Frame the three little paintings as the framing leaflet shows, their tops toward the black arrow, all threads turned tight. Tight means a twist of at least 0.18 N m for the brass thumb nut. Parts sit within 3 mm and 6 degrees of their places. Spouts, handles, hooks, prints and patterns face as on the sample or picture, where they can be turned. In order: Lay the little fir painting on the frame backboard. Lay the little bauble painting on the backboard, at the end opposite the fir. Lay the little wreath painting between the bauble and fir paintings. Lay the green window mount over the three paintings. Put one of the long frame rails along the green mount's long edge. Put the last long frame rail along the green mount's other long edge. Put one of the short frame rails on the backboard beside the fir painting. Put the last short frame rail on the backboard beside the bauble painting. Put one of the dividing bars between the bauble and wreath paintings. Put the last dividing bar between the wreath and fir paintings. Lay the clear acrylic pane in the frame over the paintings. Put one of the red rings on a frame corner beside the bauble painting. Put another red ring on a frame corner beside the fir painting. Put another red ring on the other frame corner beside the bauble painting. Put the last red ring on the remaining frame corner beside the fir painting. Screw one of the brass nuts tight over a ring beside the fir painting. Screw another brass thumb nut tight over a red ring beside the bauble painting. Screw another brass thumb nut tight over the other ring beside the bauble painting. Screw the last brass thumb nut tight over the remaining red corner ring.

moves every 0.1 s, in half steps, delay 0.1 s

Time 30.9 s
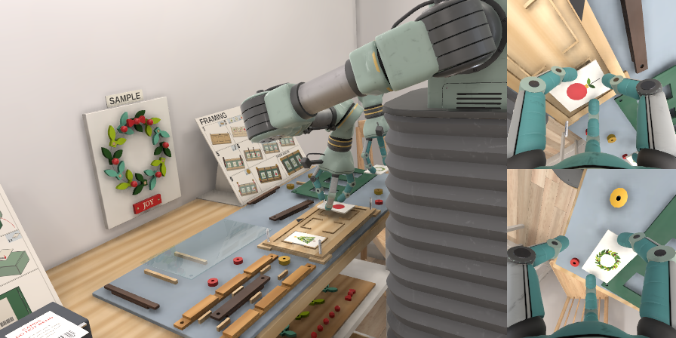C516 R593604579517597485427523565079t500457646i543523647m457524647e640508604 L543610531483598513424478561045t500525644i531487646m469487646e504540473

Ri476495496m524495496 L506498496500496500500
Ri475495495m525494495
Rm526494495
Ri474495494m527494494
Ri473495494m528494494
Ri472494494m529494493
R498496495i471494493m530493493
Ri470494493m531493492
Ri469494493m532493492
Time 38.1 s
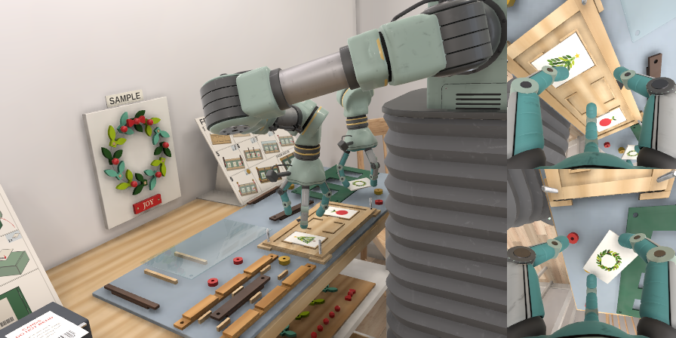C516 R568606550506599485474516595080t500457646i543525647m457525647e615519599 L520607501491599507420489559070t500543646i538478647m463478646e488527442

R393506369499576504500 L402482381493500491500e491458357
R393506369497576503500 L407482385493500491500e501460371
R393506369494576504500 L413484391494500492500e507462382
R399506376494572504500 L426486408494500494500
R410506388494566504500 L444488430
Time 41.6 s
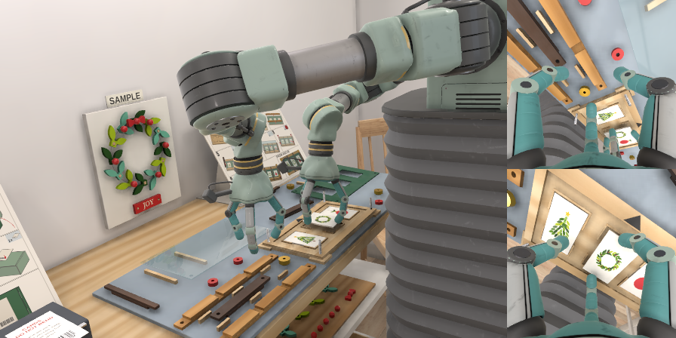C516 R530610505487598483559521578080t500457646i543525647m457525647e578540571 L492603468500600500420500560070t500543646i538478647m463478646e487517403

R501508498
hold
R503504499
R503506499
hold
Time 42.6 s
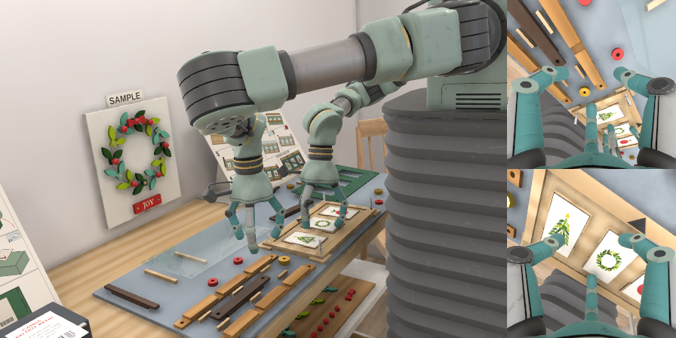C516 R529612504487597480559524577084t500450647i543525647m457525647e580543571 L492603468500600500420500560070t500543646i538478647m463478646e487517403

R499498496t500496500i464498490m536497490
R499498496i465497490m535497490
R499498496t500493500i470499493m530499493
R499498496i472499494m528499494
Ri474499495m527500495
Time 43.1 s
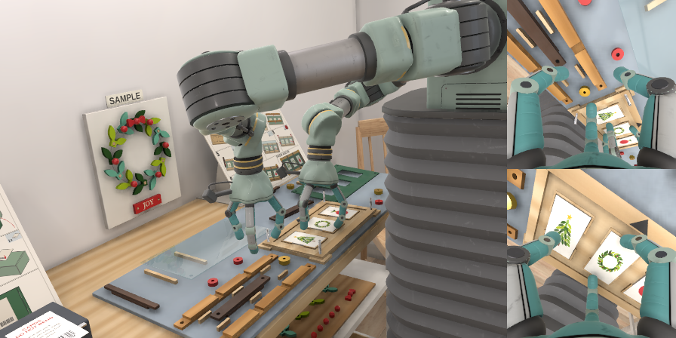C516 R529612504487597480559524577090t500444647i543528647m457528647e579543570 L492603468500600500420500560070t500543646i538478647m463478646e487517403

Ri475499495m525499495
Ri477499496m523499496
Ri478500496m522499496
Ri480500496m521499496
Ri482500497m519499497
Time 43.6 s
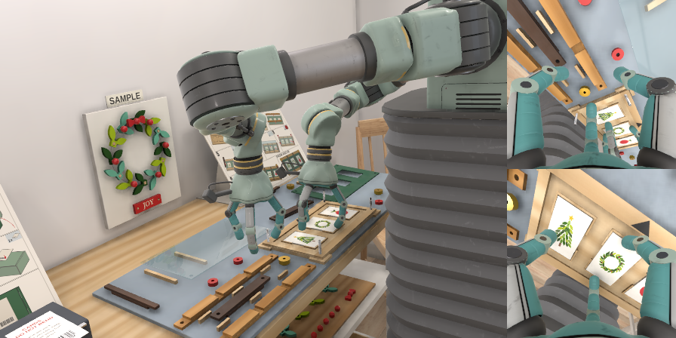C516 R528612503487597480559524577095t500440646i543531647m457531647e579543570 L492603468500600500420500560070t500543646i538478647m463478646e487517403

Ri483500497m518499497
Ri484500498m516500498
Ri486501498m515500498
Ri488501499m513500499
Ri489501499m512500499
Ri491501499m510500499
Ri492501499m508501499
Ri494502500m507501500
Ri496502500m505501500
Ri497502500m504501500
Rt500498500i500503500m501501500
Ri504501501m499501500
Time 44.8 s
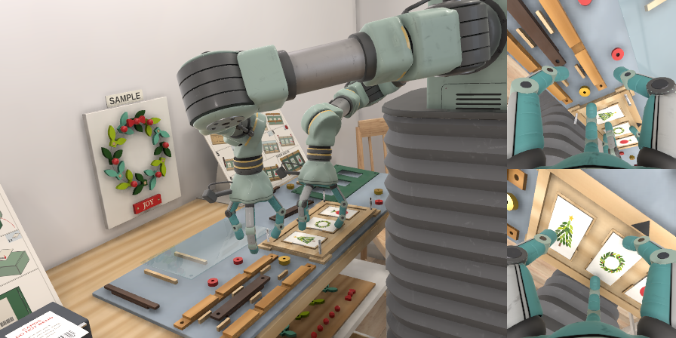C516 R528612503487597480559524577097t500439646i543532647m456533647e579543570 L492603468500600500420500560070t500543646i538478647m463478646e487517403

Ri506501501m497501500
Ri508501501m495501500
Ri508503500m492498500
Ri510504500m492498500
Ri511504499
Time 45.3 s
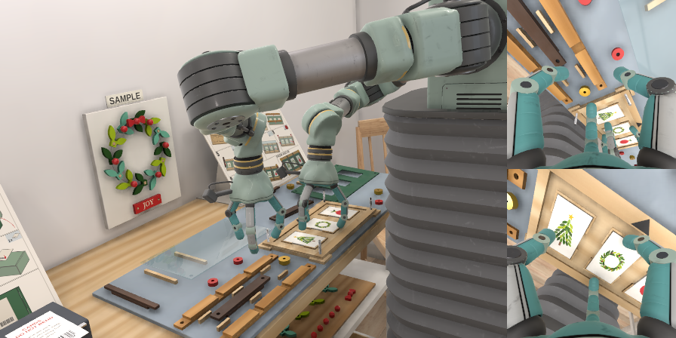C516 R529612503487597481559524577102t500438646i544532647m450532647e579543570 L492603468500600500420500560070t500543646i538478647m463478646e487517403

Ri513504499
R501500503497500501500i513503498
Ri503498499
Ri500496500
R503496499
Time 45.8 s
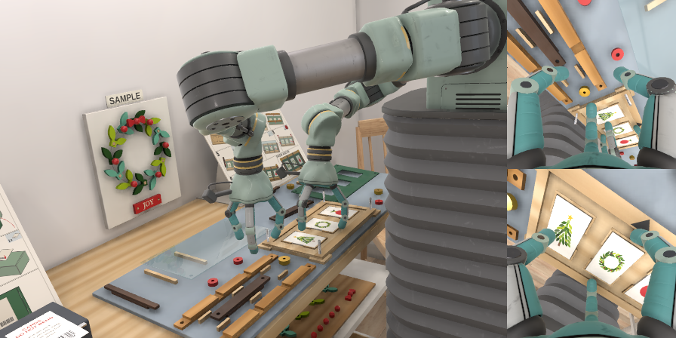C516 R528612504486597480559524577110t500438646i556534646m447531647e579543570 L492603468500600500420500560070t500543646i538478647m463478646e487517403

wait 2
Ri499500500
Rt500501500i498499500m500499500
R503484499t500503500i496498500m503498500
R502468501t500501500i499500500m500500499
R502452501
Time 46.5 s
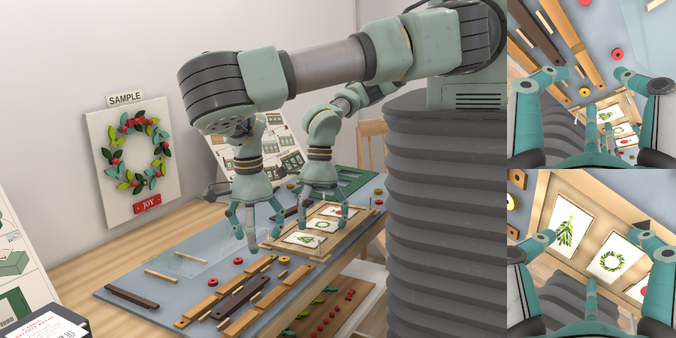C516 R528611503486597480559525577105t500439646i553530646m448530647e579543570 L492603468500600500420500560070t500543646i538478647m463478646e487517403

R504446501m499500500
R504456501
R503472499
hold
R503494499
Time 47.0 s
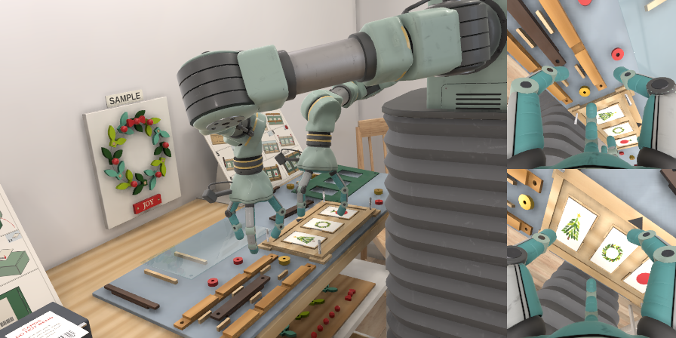C516 R528603503486597480559525577107t500439646i553531647m447530647e578538572 L492603468500600500420500560070t500543646i538478647m463478646e487517403

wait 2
Lt500501500
Lt500508502i506497502m493496502
Lt500519503i518490503m482489503
Lt500530502i528484501m472484501
Lt500528499i526485498m474485498
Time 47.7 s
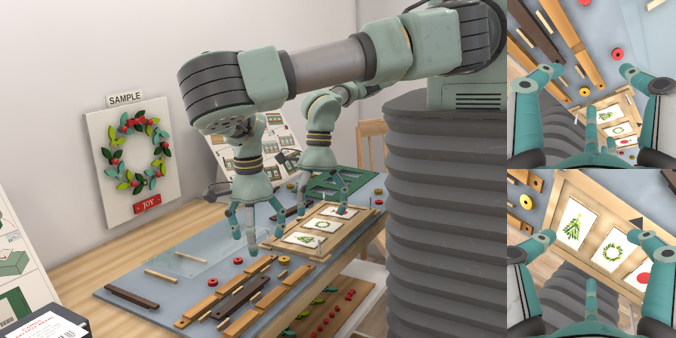C516 R528603503486597480559525577107t500439646i553531647m447530647e578538572 L492603468500600500420500560097t500556649i549472650m451472649e487517403

Li517490497m483490497
Lt500510497
Lt500506498
hold
Lt500501500m499500500
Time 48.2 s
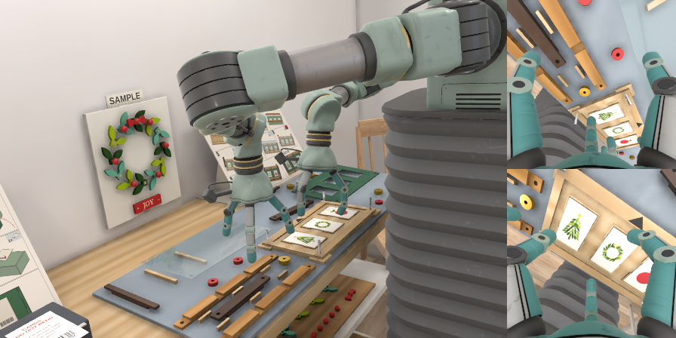C516 R528603503486597480559525577107t500439646i553531647m447530647e578538572 L492603468500600500420500560142t500582646i570459647m430459647e487517403

hold
Rt500496501i503502501m497502501
Rt500491501i510505501m490506501 Lt500499500
Rt500486501i514508500m486508500
Rt500485500i513508499m487508499
Rt500491500i509505499m491505499
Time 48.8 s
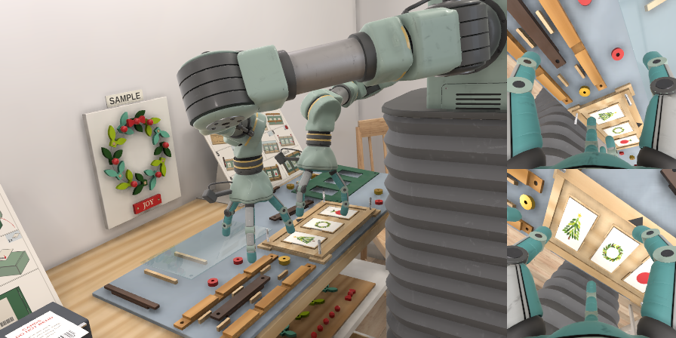C516 R528603503486597480559525577127t500430648i562536647m438536648e578538572 L492603468500600500420500560142t500582647i571459647m429459647e487517403

Rt500495500
Rt500497499
Rt500497499
R506498506t500507499i494497500m506497500 L504496506499502502500t500494500i495503500m505503500
R513498524502500501500t500512500i489494500m511494500 L512496519500508500500t500488500i490506500m511506500
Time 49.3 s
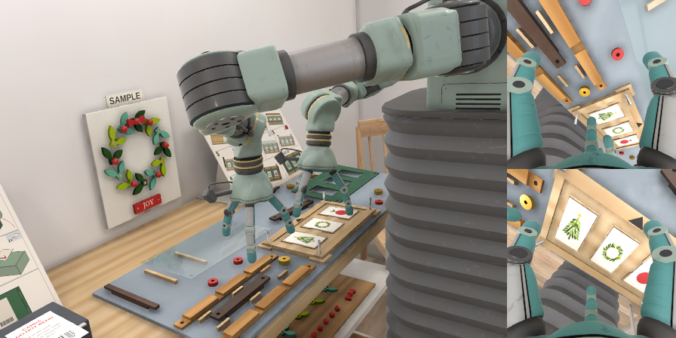C516 R528603503486597480559525577142t500418647i571541646m429541647e578538572 L492603468500600500420500560142t500582647i571459647m429459647e487517403

R525498549t500512500i490494500m510494500 L525496543502516501500t500488500
R538498585504500501500t500509500i490494500m509495500 L540498573504530499500t500491499i491505499m509505499
R553498616504500499500t500506500i490494500m510495500 L555498602506542500500t500494500i491505500m510505500
R562498636504500499500t500505500i490494500m510495500 L566498625506552500500t500495500i491505500m510506500
R569498647504500499500t500505500i490494500m509495500 L574498638508556501500t500495500i490506500m511506500
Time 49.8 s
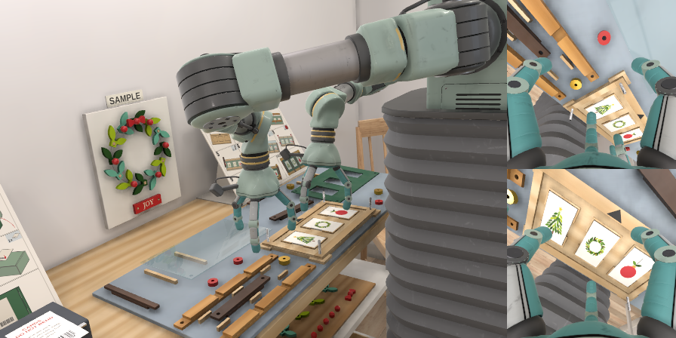C516 R533603514486597481559523577115t500434647i556532647m443533647e585536579 L497603478500600502429499570116t500567646i557467647m443467647e486518412

R570498650504500499500t500506500i490494500m509494500 L578498646508560501500t500494500i491505500m510506500e503508649
R570498652506500500500t500507500i490494500m510494500 L578498646510560501500t500493500i491505500m510506500e513506651
R570498650506500500500t500508499i490494498m510494499 L578498646510562501500t500492500i490506500m510506498e523504652
R570498652506500500500t500509500i490494494m510494496 L578498646512562502500t500491500i490506497m510506495
R570498652506500500500t500509500i490494490m510494491 L577498648512562502500t500491500i490506493m510506491
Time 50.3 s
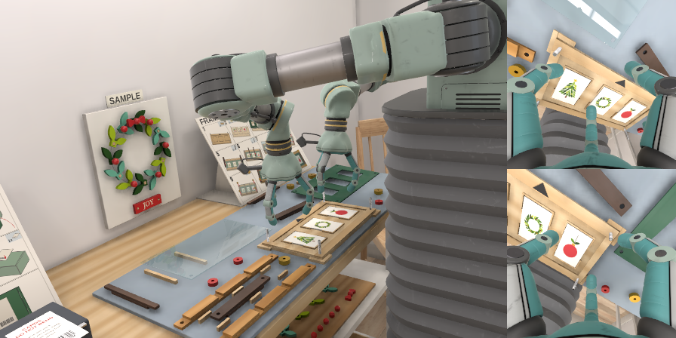C516 R546604544486598485559521578086t500444647i541523646m458524647e609530595 L512603507502600507462494592087t500557647i543475647m459476646e486519441

R570498652506500500500t500508500i489494488m512493487 L577498648511562504500t500491500i490506488m512507488
R570498652506500500500t500511494i496498494m506497492 L577498648511560504500t500489495i490506489m510506491
R570498652506500500500t500512491i496498495m503498494 L578500646513560507500t500488492i490505493m509505495
R568496651t500512489m502499498 L576500645513560507500t500488489i492505497m502501499
R568496651506500500500t500510493 L577500643513560507500t500487490i498501498m504502499
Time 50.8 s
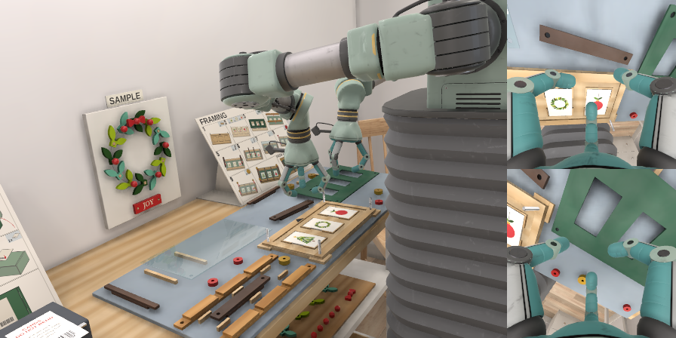C516 R560604576486598488559518579054t500460642i528516634m472516634e633524602 L527603537504599513505487599051t500540642i527485634m475486633e496521470

R569498649506500500500t500507499i492496496m508495496 L576500645512560508500i497502499
R567502647506500500500t500497503i500500501m500500499 L574504640512560508500t500493497
R564510639506500500500t500499498i502501501m499501500 L569512630512554508500t500495499
R556518624t500498498 L559520610513548507500t500505503i497502499m504502499
R545522596506500500500t500502496i502501500 L545522584511536506500t500508502i499500500m500501500
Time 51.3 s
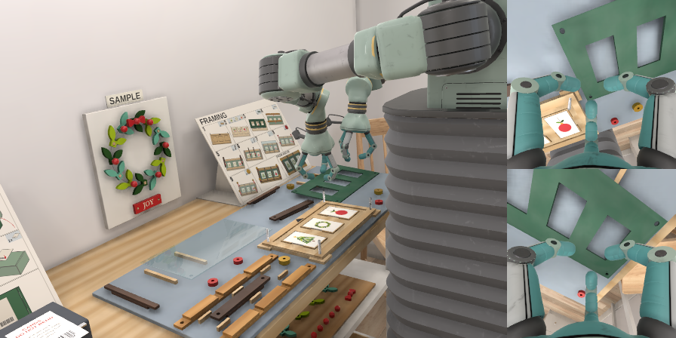C516 R574604606485599491559516580045t500467637i525515632m475514632e647520603 L542605567505598518545482587034t500526632i522488632m479487632e516523493

R532520566 L530518555507526505500t500498499
R517510536 L515508529
Rt500501499
hold
L501498496t500499500
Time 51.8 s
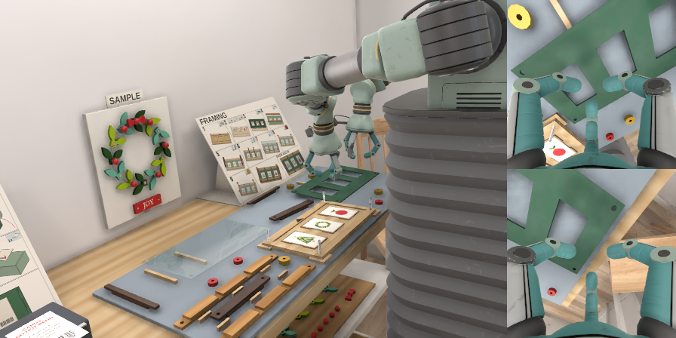C516 R580608621485599494559514580046t500469633i527516632m474516632e650522602 L548608579506598521560480577032t500525632i520488632m479489632e528528501

R501498496
hold
hold
R499496496
R498496493 L498496493
hold
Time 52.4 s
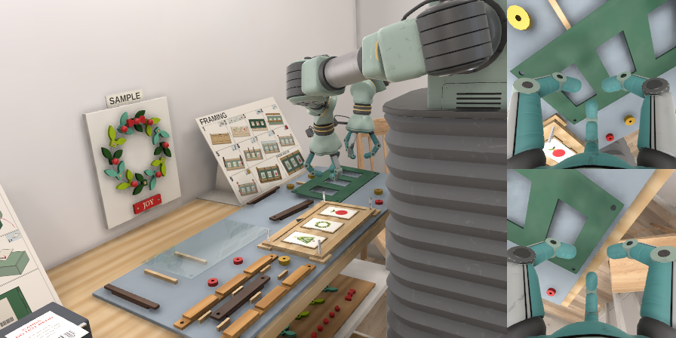C516 R580609621485599494559514580046t500469633i527516632m474516632e650522602 L548609580506598521560479577032t500524632i520488632m479489632e529528501

R498496493 L498496493
hold
hold
hold
R501514498 L501512496
R499528497500502500500 L501528496502500501500
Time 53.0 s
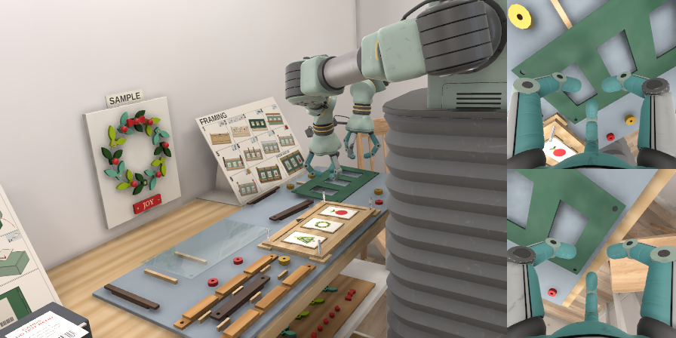C516 R580608620485599494559514580046t500469633i527516632m474516632e650522602 L548608579506598521560479577032t500524632i520488632m479489632e528528501

R499538497 L502538494
R499536497 L501536496
R501530498 L499528496
R501524498499500502500 L501524496
R501520496 L499520496
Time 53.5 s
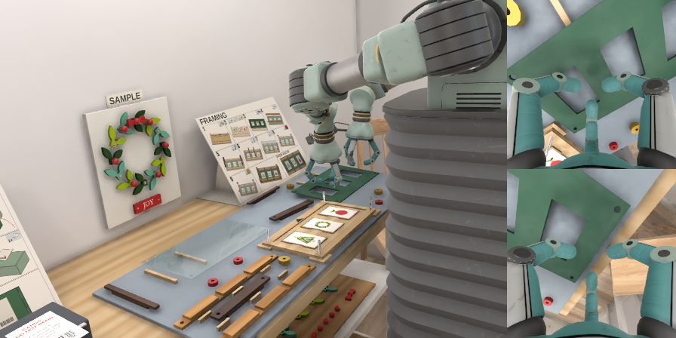C516 R579615620485599494559514579046t500469633i527516632m474516632e648525602 L548615579506597522560479577032t500524632i520488632m479489632e530532501

R499516496 L501518496
R498510493500500500500 L503512499
R496504492 L504504499
R495500490 L506498502
R495498490 L508498503
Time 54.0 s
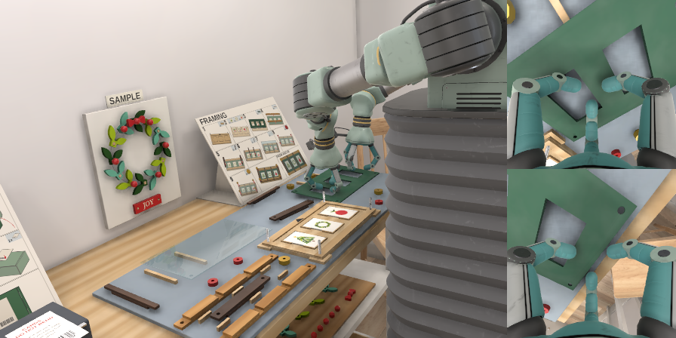C516 R579619620485599493559515579046t500469633i527516632m474516632e647527601 L548619579506597522560479577032t500524632i520488632m479488632e532535501

R494498487 L509498505
R494496487 L507498505m500499500
Li501501500
Rm499497501 L506498502m501502500
Ri500497500
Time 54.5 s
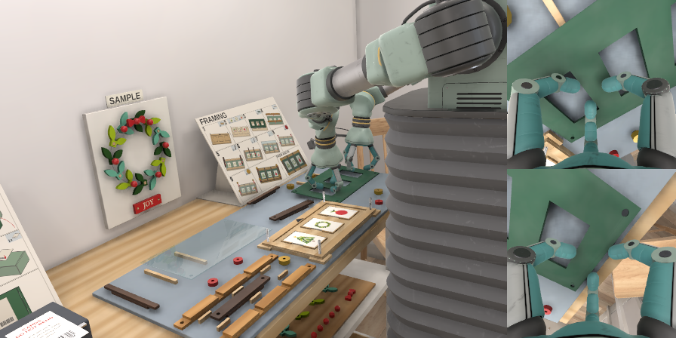C516 R578619619485599494559514579048t500469633i527518633m474518632e646527601 L549619580506597521560480577034t500524632i520486632m479486632e534535502

Ri499496500 Li502504500m501503500
Rm498495500 Li502504501m501504500
Ri499495500 Li502505501m501505500
Rm498494500
R495498490i500494499m498494500 Li502505501m501505500
R495494490i500494499m498493500 L508494503i502506501m501506500
R493486489i500494499 L508486503
R493472489498500499500i500493499m498493499 L508472503501500498500
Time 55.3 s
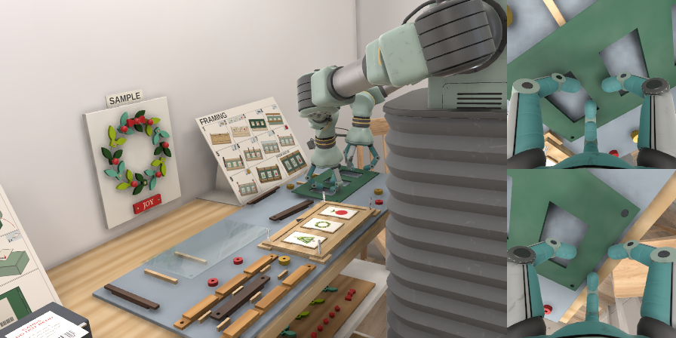C516 R579619619485599494560514579047t500469633i526518633m473518633e646527601 L549618580505598521560480577033t500524632i520486633m479486633e534535503

R493454489497500497500m498493499 L508454501498500493500i502506499m501507498
R494438487494500494500m498492499 L508436501497500490500i502507499
R492426487491498490500i501492498 L509424499494502487500m500508498
R486432468491498490500m499492499 L503428480495502490500i501507499
R476450434e482474504 L495448447496502492500i501507498m499509498
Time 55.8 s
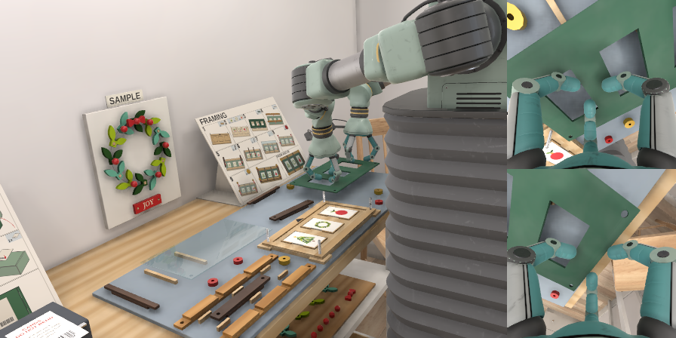C516 R579610619489599491560514579047t500469633i526517633m473516633e646523602 L548609580509598519559479578033t500524632i521487633m480486633e532530503

R467472400m499492499 L485470414
R461486376i502492499 L479484391
R458492365i502491499 L477490379m499509497
R460494361 L476492375i501508498m498510497
R460496361m499491499 L478494376
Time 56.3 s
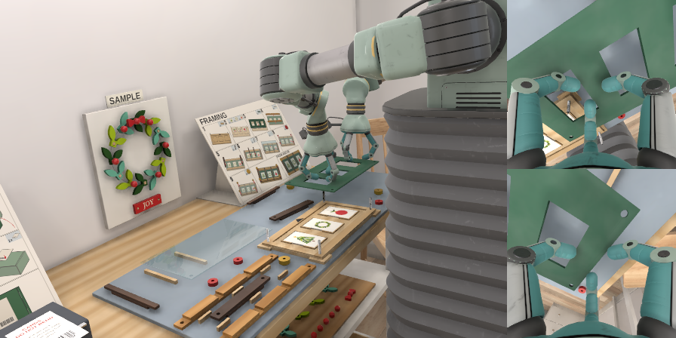C516 R573605601492599489561513578047t500469633i526517632m473516633e644520603 L543605562511598517559480578033t500524632i521487633m480486633e514524491

R460498361i502491499 L477496378
R458498360 L477496379i501508499m498510498
R458498360 L475496379
R458496360 L475494379
R458496360m499491498 L475494379m498511498
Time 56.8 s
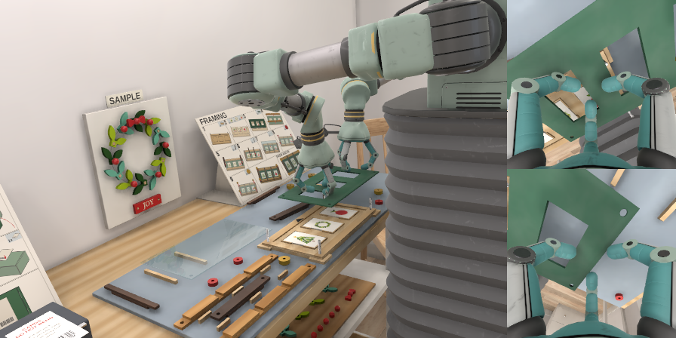C516 R567606576492599489561513578046t500469633i527516633m473516633e636523602 L537606536511598517559480578033t500524632i521487632m479487632e498521472

R458496360i502491499 L475494379
R458496360 L475496379
R460496361 L476496381i501508499
R459496363m499490498 L475496383
R465500377e401526461 L479498397m499511498
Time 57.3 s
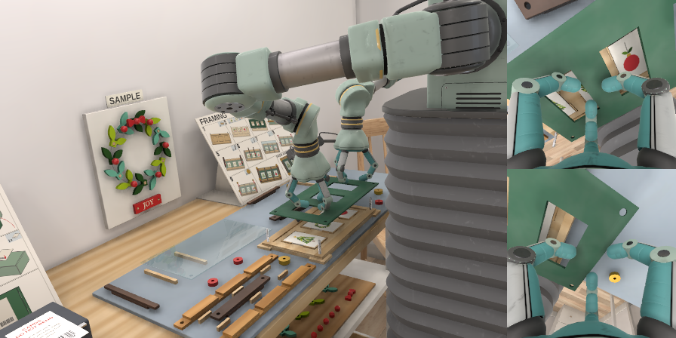C516 R560606551492599489561513578046t500469633i527516633m473516633e620528599 L530606511511598517559480578033t500524632i521488633m479487632e488519450

R469506400 L487502421
R480508431 L495504454i501509499
L503504480
hold
L510496508m499512497
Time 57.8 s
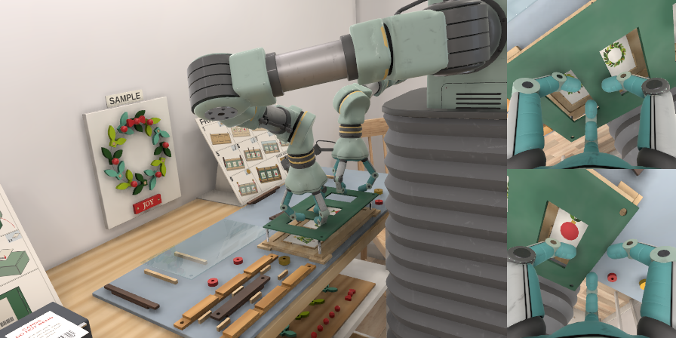C516 R556607536492599490561513578046t500469633i527516633m473516632e606532593 L526607497512598517559480578032t500524632i521488633m479487633e485519434

Ri502491498m498489498
hold
R491494488 L509494510503500499500
R487498495497498503500m498489499 L505496517
R482500504i502491499 L498496523501500498500
R482500504 L500496525i502509498
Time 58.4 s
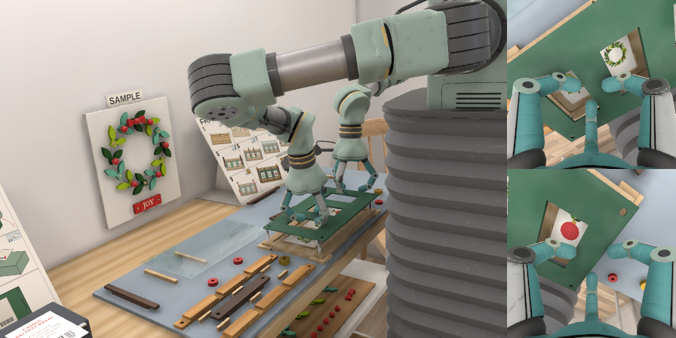C516 R556608536492599489561513578046t500469633i527516632m473516632e606533593 L526607497512598516558480579032t500524632i520488633m479487633e485519434

Lm499512497
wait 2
L509494510
hold
Rm497488498
R491496488497498501500 L509498510
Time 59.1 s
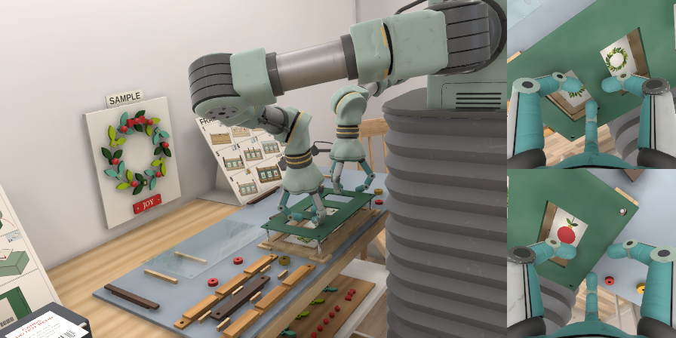C516 R554608538492599488560514578046t500469633i527516633m473516633e607533593 L524608498512598515558480579032t500524632i521488633m479488633e485519435

R491498488 L507500509503502497500
R491502488 L507502509m499513497
R491504488499500502500 L509504512
R493506489i502491499 L509504512
R493504489 L511502512
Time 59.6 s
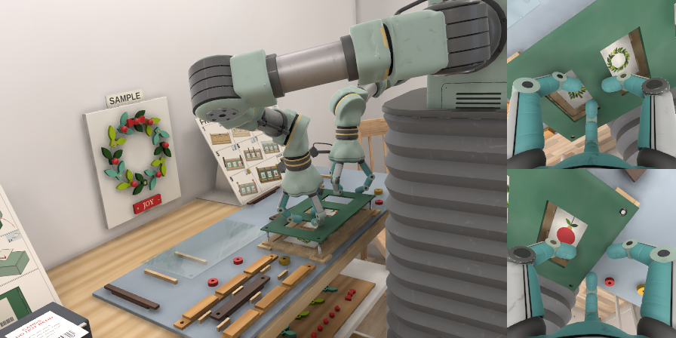C516 R554609538493599488561514578046t500469633i527515632m473516632e606533593 L524609498513598515558480579032t500524632i521488632m479488633e485520435

hold
L511496510
hold
Li502508499
hold
L509496510
R493504489m497488499 L509504510
R493514489 L511512510
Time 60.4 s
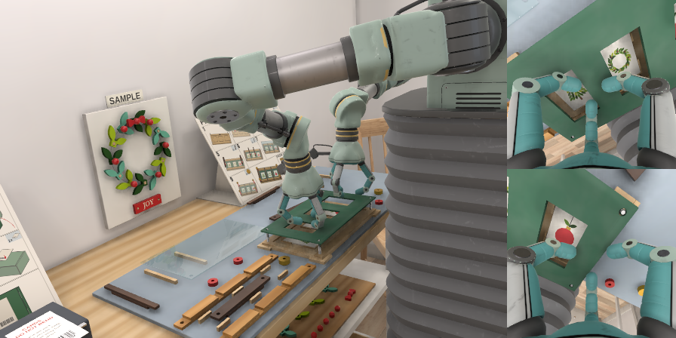C516 R554610538493599488561514578046t500469633i527515633m473516632e606534593 L524610498513598515558480579032t500524632i521488633m479488633e485520435

R493522489 L511520510
R493526489 L511522510i502507499m499512497
R493524489 L511524512
R493524489 L511522510
L511514510
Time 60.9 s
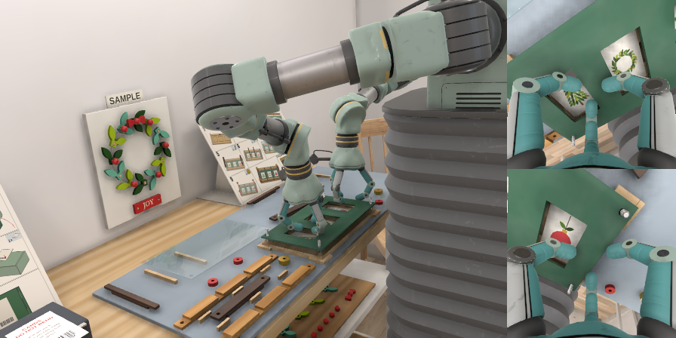C516 R554615538493599488561514578046t500469633i527515633m473516633e606537592 L524615498513598515558480579032t500524632i521488633m479488633e486524435

R493506489499498504500 L509504510
R496498492496498505500i503492499m498488498 L506496506507500498500
R501496498493498508500 L502494501510500495500
R505494504490498509500 L499494496511500493500
R506492506490500509500 L496492492512502491500
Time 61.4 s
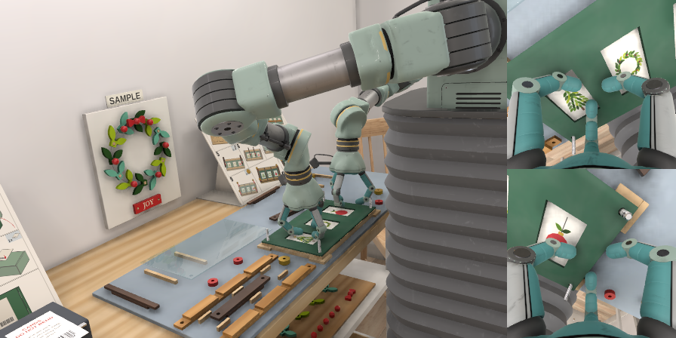C516 R554617538492599487560515578045t500469633i527514632m473514633e608538592 L524617498513598517558478579032t500524632i521489633m479489633e486526434

R506484506491500507500i502495500 L496484492511500493500i501504499
R505472504494500506500i502496500m497492499 L496472494508500494500i501503499
R504452501i501498500m499496499 L499450496i499498500m500507498
R502434501i498505500m500499499 L499434496503500499500i498494501m501494502
R502430501i498507501m503508501 L501432496i498494501m500491502
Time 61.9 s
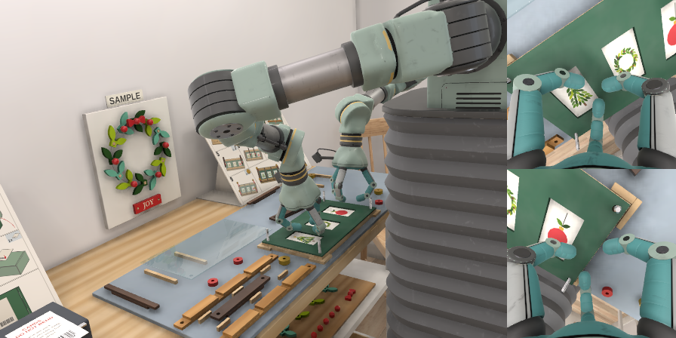C516 R555614540487597481559522578046t500469633i530507632m470504631e614537595 L523614497518596523557471577031t500524632i523495631m478500630e486525427

R502438501i497507501m502510502 L503440499i499496501m500491502
R503460499m502508501 L503460499m501494501
L503478499
R503492499i500501500
Lm500499500
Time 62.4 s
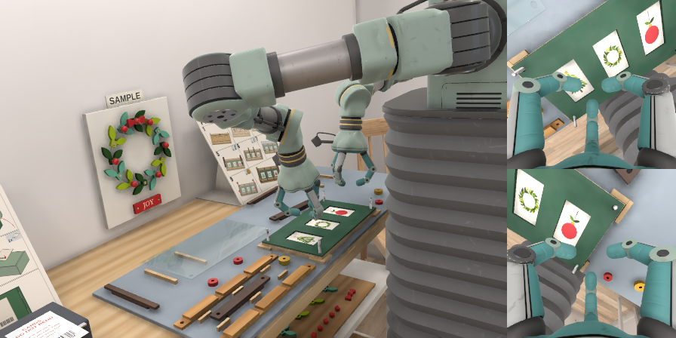C516 R555603540487597481559523578046t500469633i527515633m473515633e614531597 L523603497518596524557470577032t500524632i521488633m479489632e485518425

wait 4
R502498501 L504498501
hold
hold
R502498501
hold
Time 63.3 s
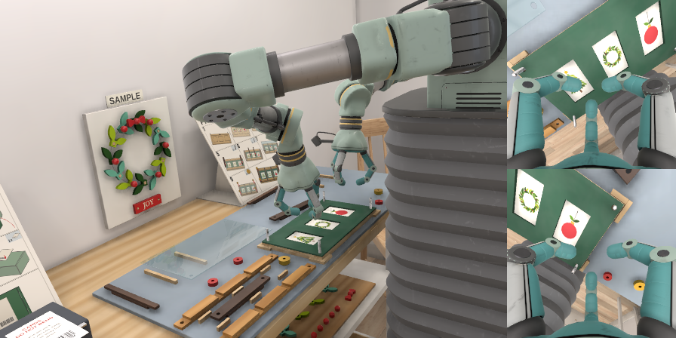C516 R555603540487597481559523578046t500469633i527516633m473515632e614531597 L523603497518596524557470577032t500524632i521488633m479488632e485518425

hold
Lt500502502i502498502m498499502
Lt500514510i513492510m487493510
Lt500534516i531482516m469482516
Lt500549512i541476512m459476512
Lt500541504i537479504m463479504
Lt500524498i523487498m477487498
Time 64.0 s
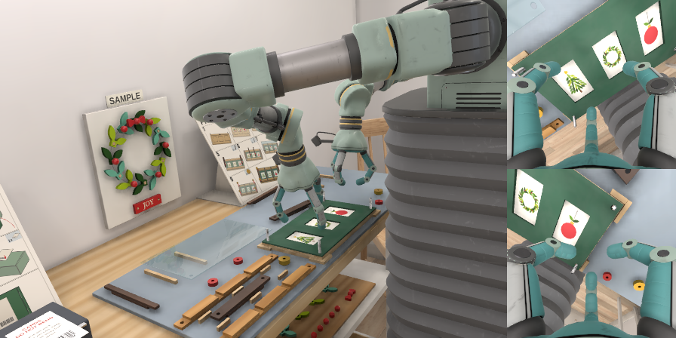C516 R555603540487597481559523578046t500469633i527516633m473515632e614531597 L523603497518596524557470577113t500565649i555468649m445468649e485518425

Lt500510498
hold
hold
Rt500498502i502501502m498501502
Rt500488509i511506509m489507510
Rt500470515i527516515m473516515
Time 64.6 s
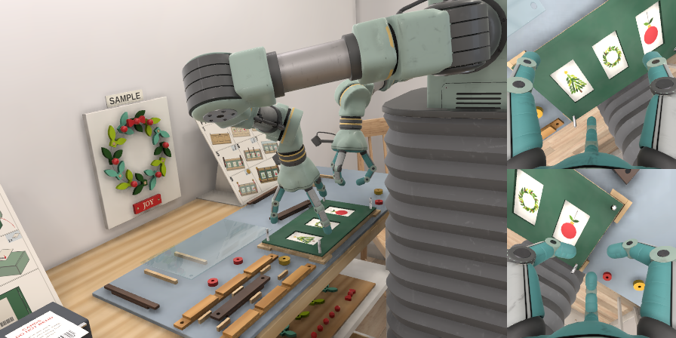C516 R555603540487597481559523578048t500468634i528516634m472516634e614531597 L523603497518596524557470577142t500582647i571459647m429459647e485518425

Rt500459512i536521512m464521512
Rt500466505i532518504m468518504
Rt500479499i520511499m480511499
Rt500489498m491505498
Ri503502499
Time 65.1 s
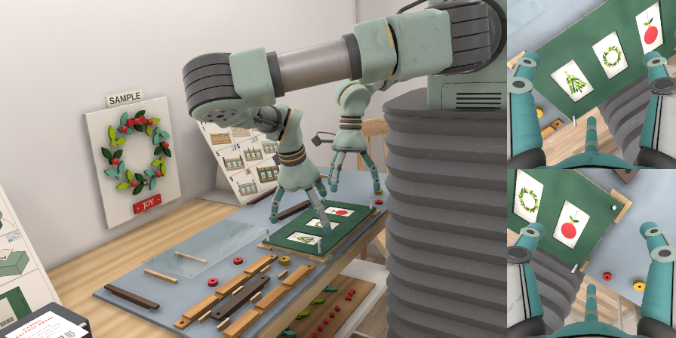C516 R555603540487597481559523578142t500422647i570540647m431540647e614531597 L523603497518596524557470577142t500582647i571459647m429459647e485518425

hold
R506496506 L498498493498496499500t500492500i493504500m507504500
R513496524505500498500 L489500483496488499500t500488500i490506500m510506500
R525496549511500493500 L473500467491474497500t500489500i491505500m510505500
R536496578517500489500 L458502449487458495500t500492499i492505499m509505499
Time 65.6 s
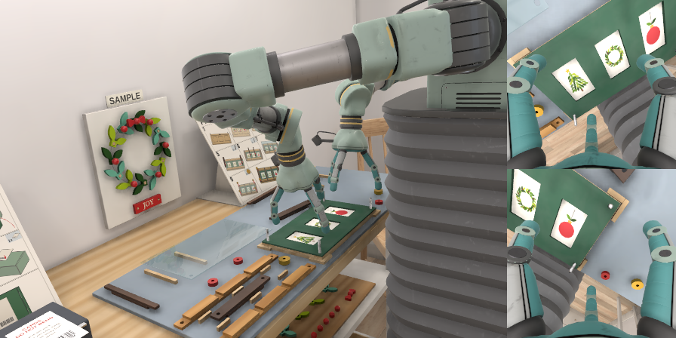C516 R556603542488598482559522578142t500418646i571541647m429541646e615531597 L522603496518596523554471579129t500572647i563464647m437464647e485518424

R546496599520500486500 L440502430482442496500t500494499i491505499m509505499e504490436
R549494608522500485500 L425504412479426495500t500495500i491505500m510506500
R546496599522500485500 L414504402476416496500t500494500i490506500m511506500
R535494580519500488500 L408504394474410495500t500493500i490506500m511506500
R524496553 L406504393475408498500t500492500i490506500m510506500
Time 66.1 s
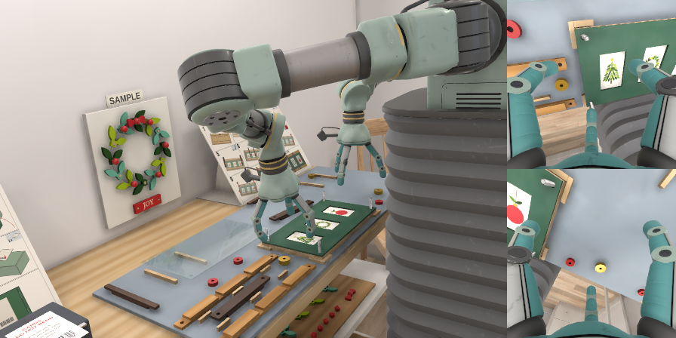C516 R565603562497600496560505580142t500418646i571541647m429541646e622523600 L508604481512598517513482597101t500562647i549472647m452472647e486517410

R513496528506500496500 L405504390477406500500t500492500i490506500m510506500
L406506393478406503500t500492500i490506500m510506500
L406504393480408503500t500492500i490506500m510506500e522494436
L414504402482414504500t500491500i489506500m510506500e519490445
L423502412485424505500t500488500i490505500m505503500
